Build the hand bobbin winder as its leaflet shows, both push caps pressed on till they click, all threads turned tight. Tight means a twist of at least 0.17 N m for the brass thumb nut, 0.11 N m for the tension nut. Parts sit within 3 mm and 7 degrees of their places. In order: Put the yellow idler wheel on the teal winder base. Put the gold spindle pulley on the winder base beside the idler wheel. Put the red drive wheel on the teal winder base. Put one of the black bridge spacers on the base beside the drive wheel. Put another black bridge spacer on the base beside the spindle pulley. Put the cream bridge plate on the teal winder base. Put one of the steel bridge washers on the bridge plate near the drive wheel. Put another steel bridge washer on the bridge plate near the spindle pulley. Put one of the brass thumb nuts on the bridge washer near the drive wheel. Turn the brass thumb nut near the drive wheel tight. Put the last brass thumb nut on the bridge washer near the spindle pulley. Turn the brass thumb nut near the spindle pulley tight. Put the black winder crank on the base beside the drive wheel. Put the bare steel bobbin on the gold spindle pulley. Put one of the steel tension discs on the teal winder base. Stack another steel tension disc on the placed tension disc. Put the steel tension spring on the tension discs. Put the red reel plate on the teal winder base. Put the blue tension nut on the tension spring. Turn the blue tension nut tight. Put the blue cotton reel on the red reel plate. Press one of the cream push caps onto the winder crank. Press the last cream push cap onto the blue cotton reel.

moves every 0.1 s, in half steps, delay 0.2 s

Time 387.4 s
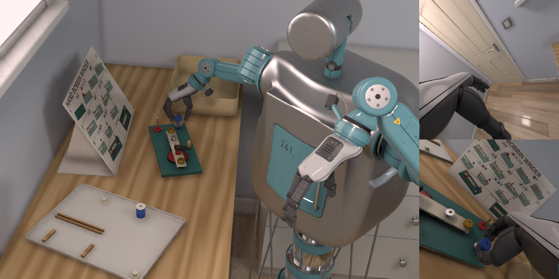C533 R483779711501600500400501493034t515522625i523571625m506571626e567721676 L553670461500600500576500565096t515512623i521394624m504394625e623667452

R497500499499380503500t500507500i500495500m500494500
R499500498500378500500t500507500i500495500
R500502500502376499500t500506500i500495500m500494500
R500500500501414497500t500502499i500499500m500499499
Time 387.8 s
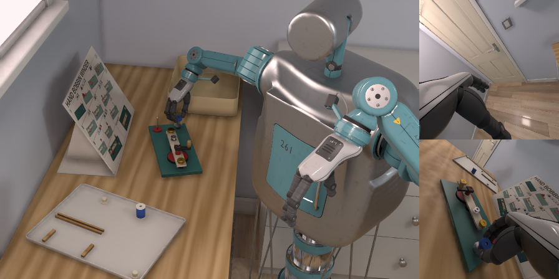C533 R483779711499600500437499422025t515527625i523567625m506567626e548716684 L553670461500600500576500565096t515512623i521394624m504394625e623667452

R500498500501504497500t500507498i500498499m500497498
R502502499501584497500t500512496i499495498m500495497
R504500500499618498500t500515496m500495498
R503498501500624500500i499495499
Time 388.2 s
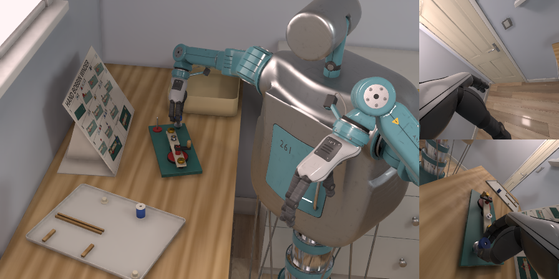C533 R482779711500600500453500412022t515528624i524565625m506564625e537713686 L553670461500600500576500565096t515512623i521394624m504394625e623667452

R502498499500620500500t503513497m500494498
R502498499501614502500
R501498497499604503500e574532452
R501498497499598503500e550540449
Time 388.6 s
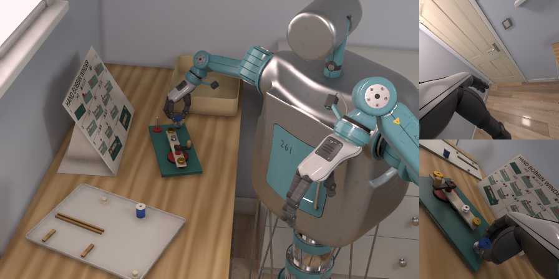C533 R483779711501600500403501477021t515529624i524566625m506565625e562719679 L553670461500600500576500565096t515512623i521394624m504394625e623667452

R499498498500594500500
R498498497500596500500
R498498497501606502500
R497498499503616501500
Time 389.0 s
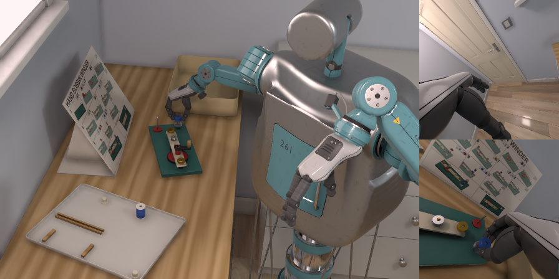C533 R483779711501600499407501536021t515529624i524566625m506565625e568725671 L553670461500600500576500565096t515512623i521394624m504394625e623667452

R497496499503622501500
R496496500503624501500
R497496502503624501500
R497496502502622499500t502509498i500496499m500495499
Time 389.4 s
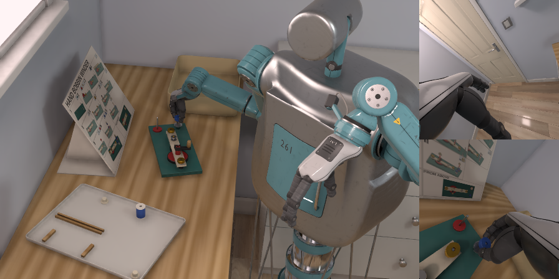C533 R483779711500600499464501593021t515529625i524566625m506565625e560740659 L553670461500600500576500565096t515512623i521394624m504394625e623667452

R497496502502622499500t501503500i500499500m500499500
R497494502502602499500t501500500i500501500m500501500
R497496502503516498500t501500500i500502500m500502500
R498498501503430498500t501499500i500503500m500502500
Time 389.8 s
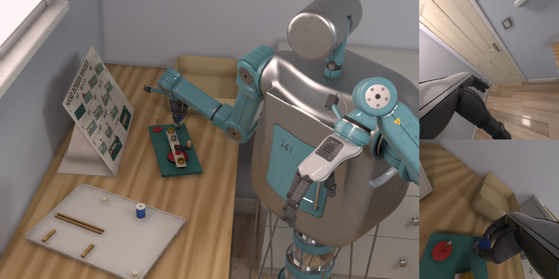C533 R483779711499600499554501584023t514528625i524566625m506565625e530747651 L553670461500600500576500565096t515512623i521394624m504394625e623667452

R503498501502386499500t500498499i500503500m500502499
R502498499501378502500t499495499i500505500m500505499e631480525
R502500499501376502500t499495499i500503500m500504500
R502500499501376502500
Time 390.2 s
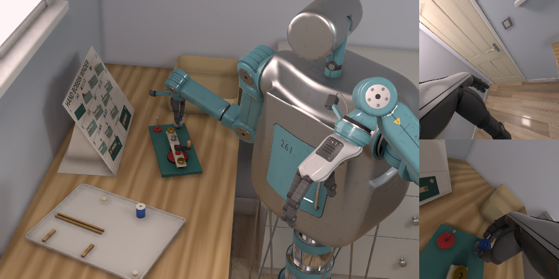C533 R482779711501600500490500600029t515525624i524569625m506568625e549746654 L553670461500600500576500565096t515512623i521394624m504394625e623667452

R501498502499378503500t500499500
R501500502498380501500
R501498502499390503500e533414571
R501498502499400503500
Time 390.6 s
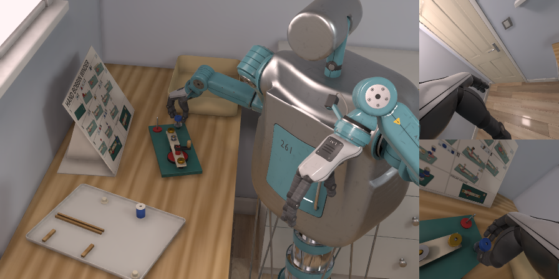C533 R483779711501600500417501555034t515522624i524571625m506571625e568731666 L553670461500600500576500565096t515512623i521394624m504394625e623667452

R501500502499406503500e477454549
R499500503498406501500
R497500504498398501500
R497498502498388501500t500503500i500497500m500497500
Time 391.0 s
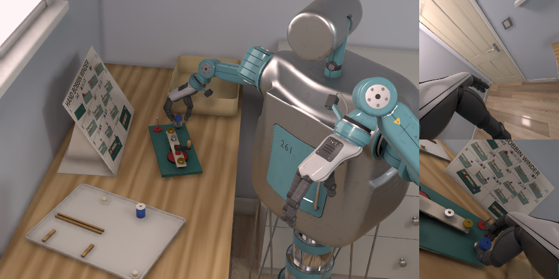C533 R483779711501600500401501488034t515522624i524571625m506571625e565720677 L553670461500600500576500565096t515512623i521394624m504394625e623667452

R497500499499382503500t500505500i500495500m500495500
R497500499500378500500i500495500m500495500
R499500498502376499500t500504500i500495500m500495500
R499500498502400499500t500504500i500495500m500495500
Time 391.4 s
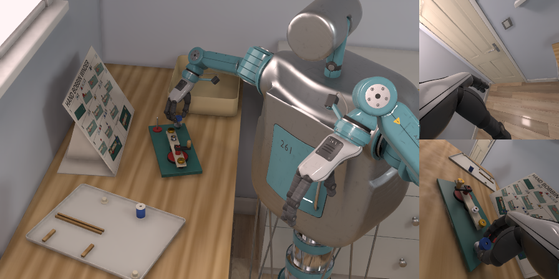C533 R483779711499600500442499418026t515526624i524567625m506567625e542714685 L553670461500600500576500565096t515512623i521394624m504394625e623667452

R500500500501486497500t501500500i500499500m500499500
R503500501501572497500t501505499i500498499m500499499
R505500502501614497500t501510497i499496498m500497498
R503500501500624500500t501513496i499494498m500495497
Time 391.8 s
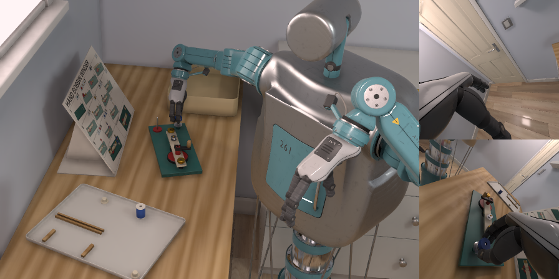C533 R482779711500600500466500406024t515526625i524565626m506564625e529711686 L552670461500600500576500565096t515512623i521394624m504394625e623667452

R500500500500622500500t501511497m500493497
R500498500499616503500i499493499m500493498
R500498500499606503500e580530451
R500498500501598502500m499493498e555536451
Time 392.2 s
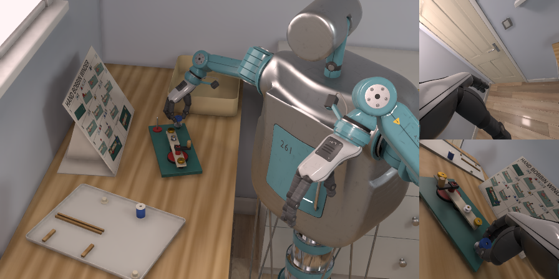C533 R483779711501600500403501474021t515529624i524565625m507565625e561720679 L553670461500600500576500565096t515512623i521394624m504394625e623667452

R500498500501594502500t501511497
R500498500501594502500
R500498500501602502500
R498498501500614500500
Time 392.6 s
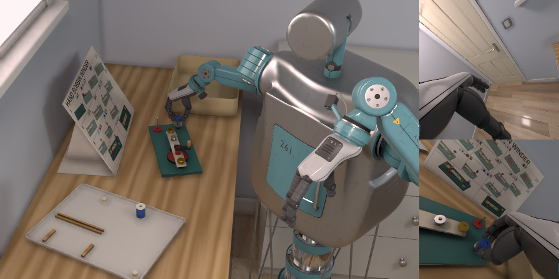C533 R483779711500600500409501542021t515529624i524564626m506565625e569727669 L553670461500600500576500565096t515512623i521394624m504394625e623667452

R498498501502622499500
R498496501502624499500
R498496501502622499500
R499496503502620499500
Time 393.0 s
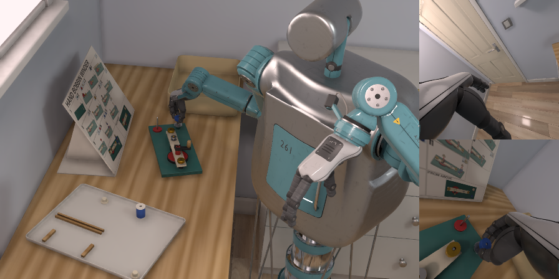C533 R483779711500600500471500596021t515529624i524564626m506564625e556743657 L553670461500600500576500565096t515512623i521394624m504394625e623667452

R498496501502620499500
R498496501501616497500
R500496500499578498500
R500496500499532498500
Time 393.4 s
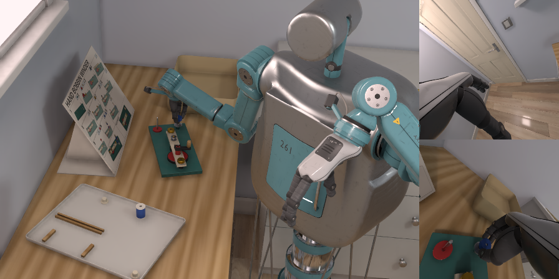C533 R482779711500600500554500584021t515528624i524563626m506564625e529747651 L553670461500600500576500565096t515512623i521394624m504394625e623667452

hold
hold
hold
R500496500501452502500t501507499i499497499m500497499
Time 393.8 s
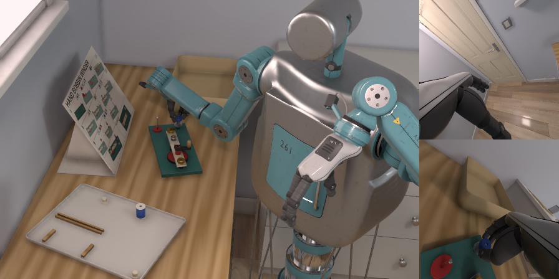C533 R483779711500600500566500575021t515528624i524563626m506564625e525746651 L553670461500600500576500565096t515512623i521394624m504394625e623667452

R501496497501404502500t500501500i500499500m500499500
R501496497500384500500t500499500i500501500m500501500
R502498499500382500500t500499500i500501500m500502500e624482525
R502498499500382500500t499498500i500502500m500502500
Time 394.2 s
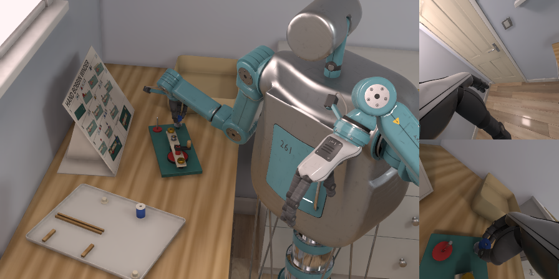C533 R483779711500600500528500596023t515527624i524565626m506565626e535748651 L553670461500600500576500565096t515512623i521394624m504394625e622667452

R501500497498382501500t500498500i500503500m500503500
R501500497498382501500t500496500i500506500m500505500
R502502499499382503500t500497500
R503502501497390504500
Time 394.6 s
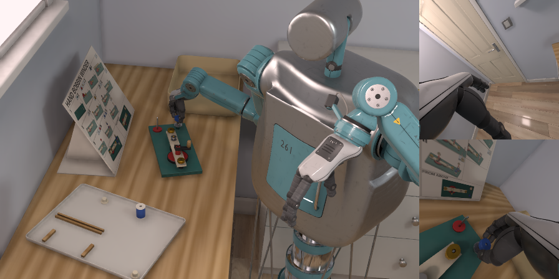C533 R483779711501600500446500584027t515525624i524567626m506567625e558742657 L553670461500600500576500565096t515512623i521394624m504394625e623667452

R502500503497400502500
R502498503498410501500i500500499e491442553
R501500502499412503500
R498500501499408503500
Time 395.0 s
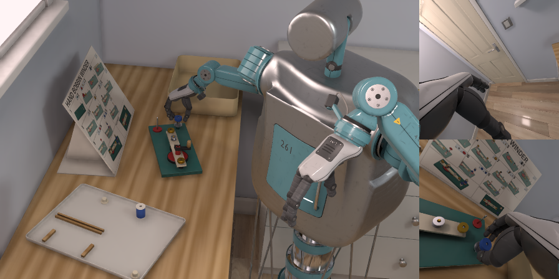C533 R483779711501600500403501523034t515523624i524572626m506571625e569725671 L553670461500600500576500565096t515512623i521394624m504394625e623667452

R499500503498400501500t500503500i500497500m501497500
R498500501500392500500t500505500i500492500m501495500
R498500501500386500500i500491500m500495500
R499500498500382500500t500504500i500496500m500495500
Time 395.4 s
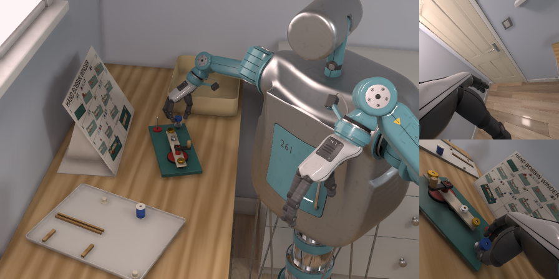C533 R483779711500600500410500455031t515524624i524570625m506570625e559719680 L553670461500600500576500565096t515512623i521394624m504394625e623667452

R500500500500398500500t500504500i500501500m500495500
R500500500501478497500t500504499i499499499m500498499
R500500500501562497500t500509498i499496499m500497498
R504500500501606497500t500513496i499493498m500496497
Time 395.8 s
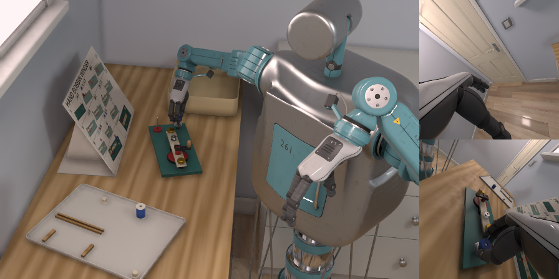C533 R483779711499600499463499407023t516527625i524565625m507564626e535712686 L553670461500600500576500565096t515512623i521394624m504394625e623667452

R503500501500616500500i499494499
R502500499500614500500t503512497i499493499m499494498
R502498499500608500500
R501498497499598503500e565528457
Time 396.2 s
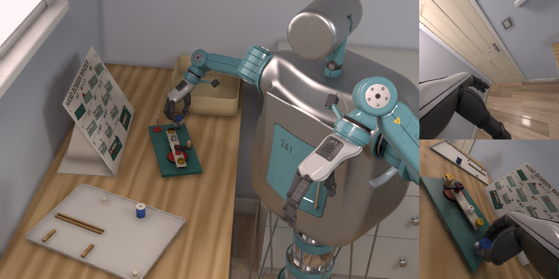C533 R483779711500600500410501456021t514529624i524564625m507565625e554718682 L553670461500600500576500565096t515512623i521394624m504394625e623667452

R501498497501590502500i499493498e545542450
R501498497501590502500
R499498498500596500500
R499498498500606500500
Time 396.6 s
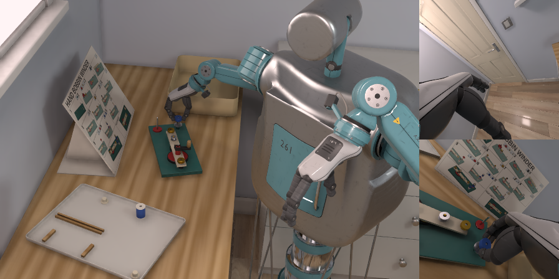C533 R483779711500600500405500531021t514529624i524564626m506565625e569726671 L553670461500600500576500565096t515512623i521394624m504394625e623667452

R499498498503614501500
R500498500503618501500
R500496500502620499500
R498496501502618499500
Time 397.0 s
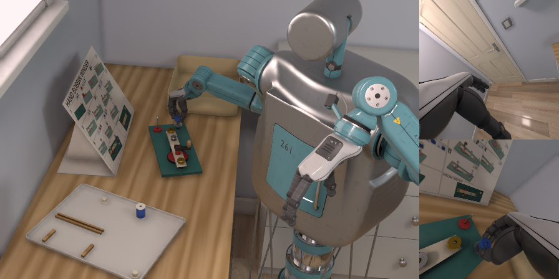C533 R483779711500600500446500584021t515529624i524564626m506565625e564737662 L553670461500600500576500565096t515512623i521394624m504394625e623667452

R498496501502616499500t502509498i499494499m500495499
R498496501502616499500t501504499i500498499m500499499
R498496501502608499500t500500499i500501500m500501500
R497496499502534499500t500499500i500502500m500502500
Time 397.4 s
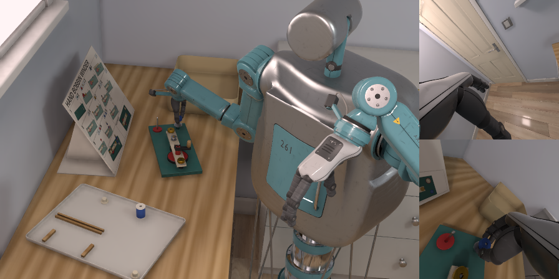C533 R483779711499600499536501593021t515528624i524564626m506564625e536748652 L553670461500600500576500565096t515512623i521394624m504394625e623667452

R499496498502444499500t500499500i500502500m500502500
R502498499502394499500t500498500i500503500m500502500
R502498499502384499500t500496500i500505500m500504500e625486522
R500500500500382500500
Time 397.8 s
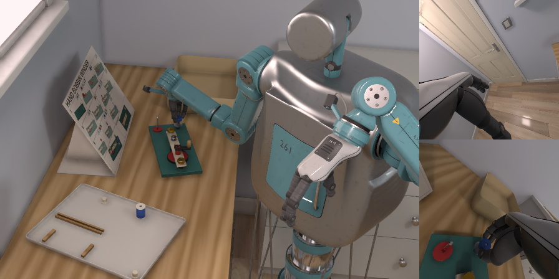C533 R483779711500600500529500596025t515527624i524567626m506567625e534748651 L553670461500600500576500565096t515512623i521394624m504394625e623667452

R500500500500382500500
R503500501499382503500
R503500501499384503500m501501500
R501500502499392503500
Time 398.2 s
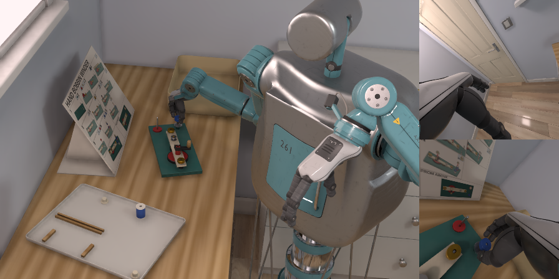C533 R483779710501600500447500585033t515523624i524571626m506570625e558742657 L553670461500600500576500565096t515512623i521394624m504394625e623667452

R499498503499400503500
R500498504499408503500e495438556
R499500503499412503500
R498500501498408501500
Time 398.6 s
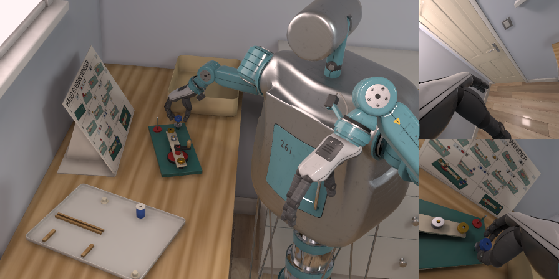C533 R483779711501600501401501517033t515523624i524571626m507571625e569722674 L553670461500600500576500565096t515512623i521394624m504394625e623667452

R498500501500400500500t500501500i500497500m500498500
R498500501500392500500t500504500i500494500m500495500
R498500501498386501500
R497500499500384500500t500504501i500494500m500495500
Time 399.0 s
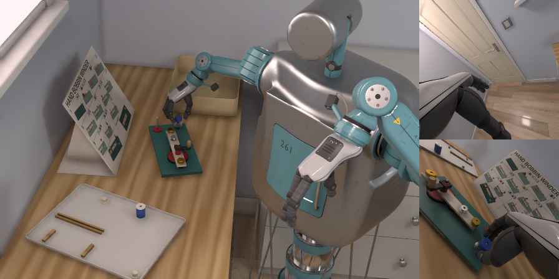C533 R483779711500600500414500448030t515524624i524569626m507569625e555717682 L553670461500600500576500565096t515512623i521394624m504394625e623667452

R497500499500392500500t500503501i500495500m500495500
R500500500501468497500t500499500i500498500m500498500
R502500499501556497500t500505498i499497499m500499499
R504500500501606497500t500510497i499496498m499497498
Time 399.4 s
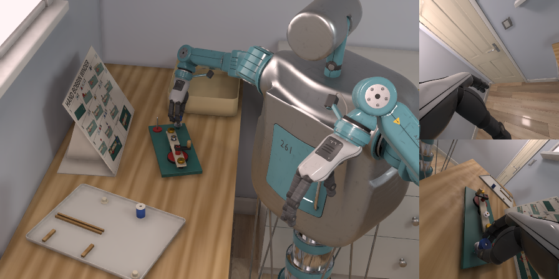C533 R482779711499600499460499408024t515526625i524564626m507564626e535712686 L552670461500600500576500565096t515512623i521394624m504394625e623667452

R503500501500616500500t502514496i499495498m499495497
R500500500500614500500t502512497i499494498m499493497
R500498500501606502500i499493498
R502498499501598502500m500493498e567528456
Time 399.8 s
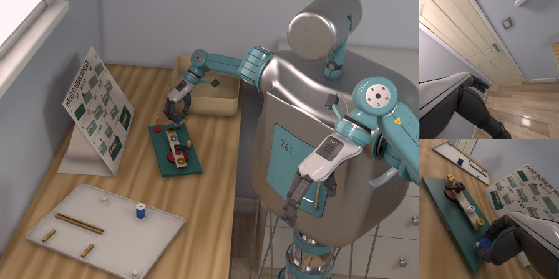C533 R483780711501600500411501454021t515528624i524564625m506565625e553717682 L553670461500600500576500565096t515512623i521394624m504394625e623667452

R502498499499592503500e545542450
R500498500501592502500
R500498500500594500500
R499496498500604500500
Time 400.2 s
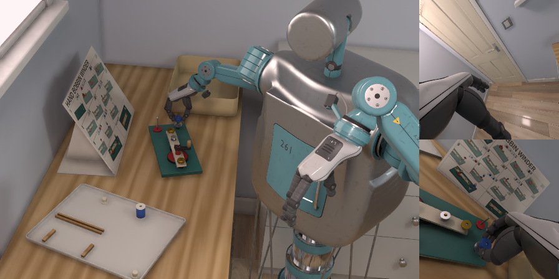C533 R483780711500600499402500522021t515529624i524564625m506565625e568723673 L553670461500600500576500565096t515512623i521394624m504394625e623667452

R500496500503612501500
R500496500503618501500
R500496500503620501500
R500496500502618499500
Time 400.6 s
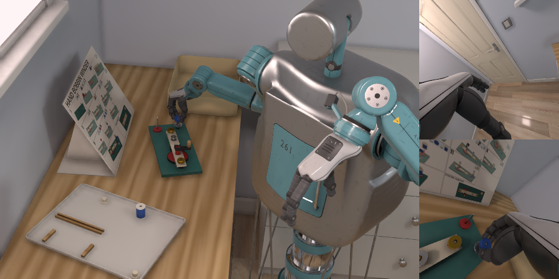C533 R483780711500600499453501588021t515529624i525564625m506565625e561740659 L553670461500600500576500565096t515512623i521394624m504394625e623667452

R500494500502616499500
R498494501502616499500
R498494501502616499500
R500494500501582497500
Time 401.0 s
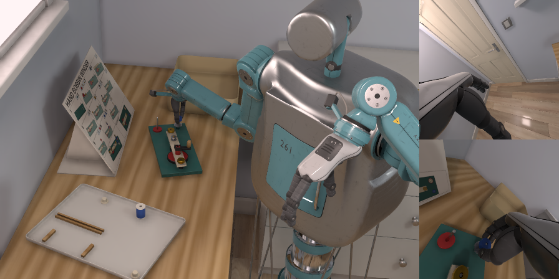C533 R483779711499600499524501597021t515528624i525564625m506564625e543747653 L553670461500600500576500565096t515512623i521394624m504394625e623667452

hold
R500494500502508499500
Rt501510497m500495498
Rt501512497i498493498m500494498
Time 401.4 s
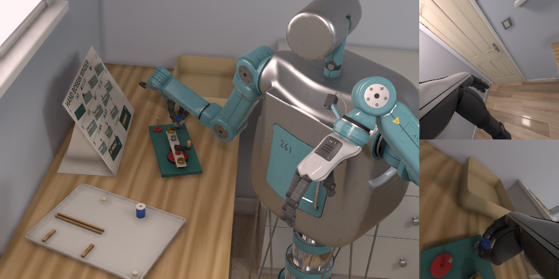C533 R483779711500600499565500576021t515528624i525563625m506564625e525746651 L553670461500600500576500565096t515512623i521394624m504394625e623667452

R500494500502482499500t500507499i499496499m500496499
R500494500500438500500t500501500i500499500m500499500
R502496499501402502500t500499500i500501500m500501500
R502496499501386502500t500499500i500502500m500502500e623496516
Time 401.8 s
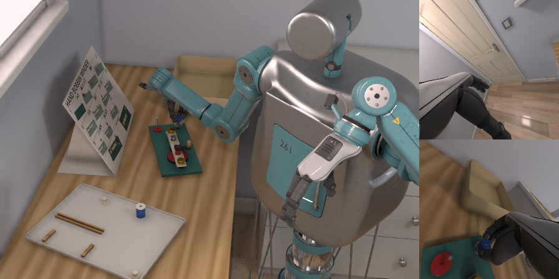C533 R482779711501600500550500587022t515527624i524564625m506565626e530747651 L553670461500600500576500565096t515512623i521394624m504394625e623667452

R501498497500384500500t500498500i500502500
R501502497500382500500t500498500i500503500m500503500
R502502499498382501500t500496500i500504500m500504500
R503502501498384501500t500498500
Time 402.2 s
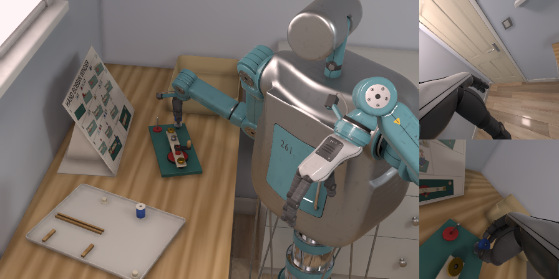C533 R482779711501600501469500595027t515525624i524566626m506567626e555744655 L553670461500600500576500565096t515512623i521394624m504394625e623667452

R503502501498388501500i500503500
R503502501497396502500t500499500
R501500502497404504500m500501500
R502500503499410503500e489446550
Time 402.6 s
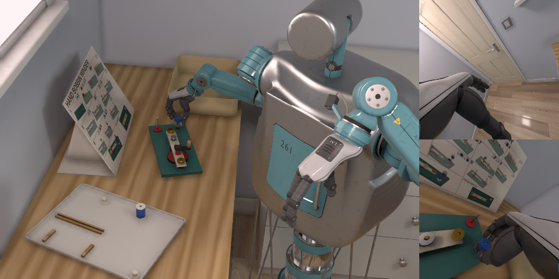C533 R483779710501600501410501543032t515523624i524570626m506570626e569728669 L553670461500600500576500565096t515512623i521394624m504394625e623667452

R502500503498412501500
R499500503498408501500
R499500503498400501500t500505500i499495500m500495500
R498502501500392500500i499494500m500494500
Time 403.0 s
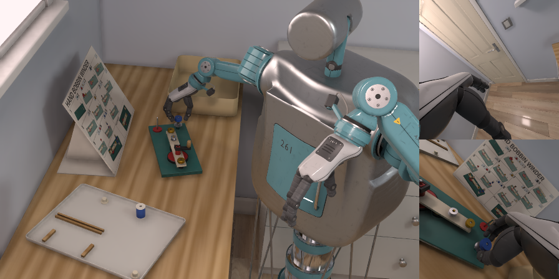C533 R483779711500600500401500487033t515523624i524571626m506571626e566720676 L553670461500600500576500565096t515512623i521394624m504394625e623667452

R497500499500386500500t500505500i500494500
R499500498500382500500t500504500i500495500m500494500
R500498500500418500500t500501499i500498499m500498499
R500500500501504497500t500506499i499497499m500497499
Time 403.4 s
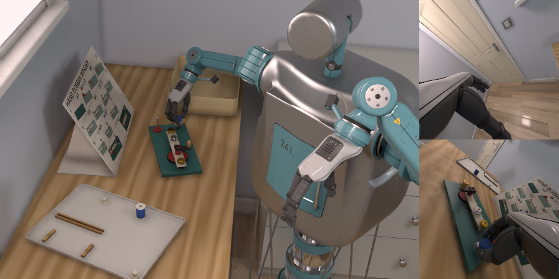C533 R483779711499600500439499420024t515527624i524565626m506566626e547715684 L553670461500600500576500565096t515512623i521394624m504394625e623667452

R501502502501580497500t500512497i499496499m500496498
R504500500499612498500t500514497i499495499m500495498
R503500501500614500500t501514496i499493498m500493497
R502500499500610500500m500492497
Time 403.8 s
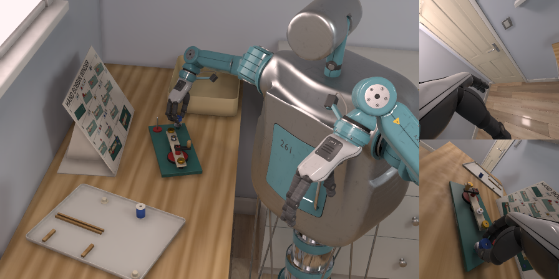C533 R483779711500600500422500437021t515528624i524564626m506565626e550717683 L553670461500600500576500565096t515512623i521394624m504394625e623667452

R502498499501602502500t502512497
R502498499501594502500e558524461
R502498499500590500500
R501498497500592500500e518550451
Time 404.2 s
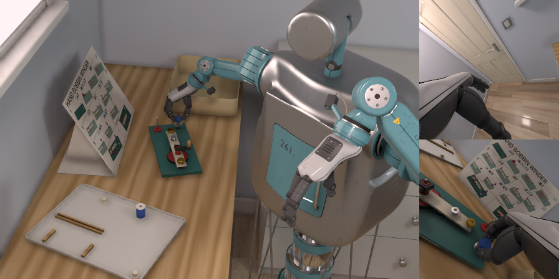C533 R483779711500600500400500497021t514529624i524564625m506565625e565719677 L553670461500600500576500565096t515512623i521394624m504394625e623667452

R501498497501598502500
R500498500501608502500
R500498500500614500500
R500496500502618499500
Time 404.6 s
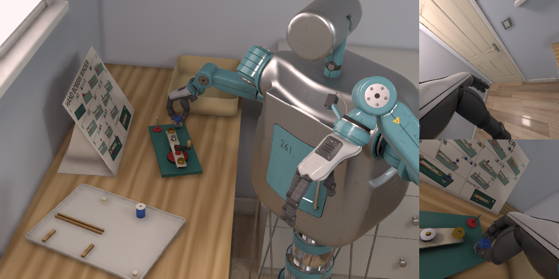C533 R483779711500600500421500561021t515529624i524564625m506565626e569729668 L553669461500600500576500565096t515512623i521394624m504394625e623667452

R500496500502620499500
R500496500502620499500
R500494500502618499500t501507498i499495499m500495498e368528464
R500494500501618497500t500501500i500499500m500499500
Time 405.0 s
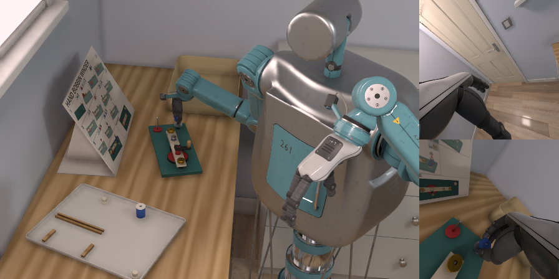C533 R483779711499600499493501600021t515529624i524564625m506564625e553744656 L553670461500600500576500565096t515512623i521394624m504394625e623667452

R500494500501584497500t500499500i500501500m500501500
R499496498502498499500i500502500m500502500
R502498499502422499500t500499500i500502500m500502500
R502498499502388499500t500498500i500503500m500503500e622496517
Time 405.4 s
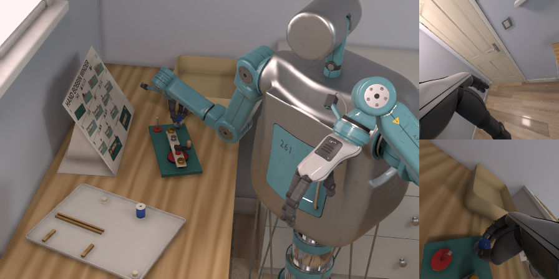C533 R482779711500600500549501587024t515527624i524566626m507566626e531748650 L553670461500600500576500565096t515512623i521394624m504394625e623667452

R500500500502382499500t500495500i500505500m500505500
R500502500500382500500
R502500499499384503500t500497500
R502500499499384503500
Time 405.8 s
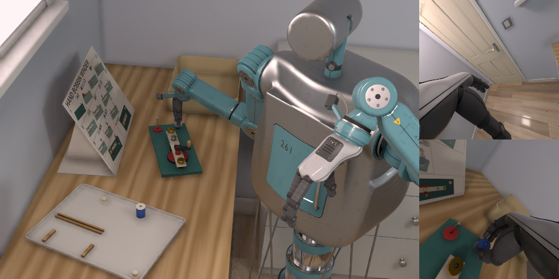C533 R483779711501600500469500595033t515523624i524570626m507571626e555744655 L553670461500600500576500565096t515512623i521394624m504394625e623667452

R501500502499386503500
R501500502498394501500
R502500503498404501500
R500500504499410503500e489446550
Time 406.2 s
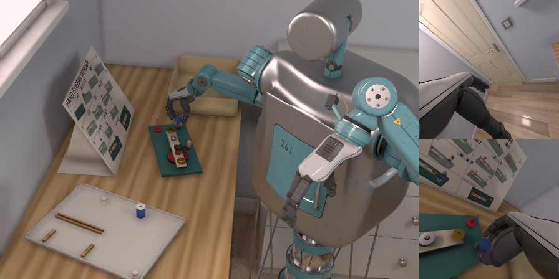C533 R483779710501600500410501543034t515522624i524571626m507572626e569728669 L553670461500600500576500565096t515512623i521394624m504394625e623667452

R499500503499412503500
R498500501498408501500
R498500501500400500500t500505500i500494500m500494500
R498500501500390500500t500506500
